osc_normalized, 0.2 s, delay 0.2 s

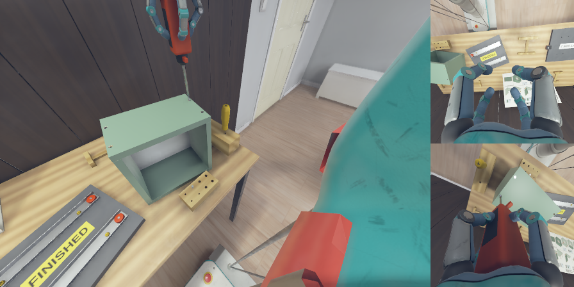R 464 -284 404, 3 3 -100, 31 95 4, 34, tips 0 -25 120, 24 0 121, 0 23 122, -24 0 122. L 340 293 522, -1 0 -100, -66 75 0, 48, tips 0 31 123, 31 0 123, 0 -30 123, -30 0 123. Base. Head -46 46. Camera 131 -57 462, 49 -50 -72, -72 -70 0

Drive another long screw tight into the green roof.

[-0.001, 0.001, -0.003, 0.000, 0.000, 0.000, 0.69, 0.000, 0.000, 0.000, 0.000, 0.000, 0.000, 0.000, 0.000, 0.000, 0.000, 0.000, 0.000, 0.000, 0.000, 0.000, 0.000, 0.000, 0.000, 0.24, 0.000, 0.000, 0.000, 0.000, 0.000, 0.000, 0.000, 0.000, 0.000, 0.000, 0.000, 0.000, 0.000, 0.000, 0.000, 0.000, 0.000]
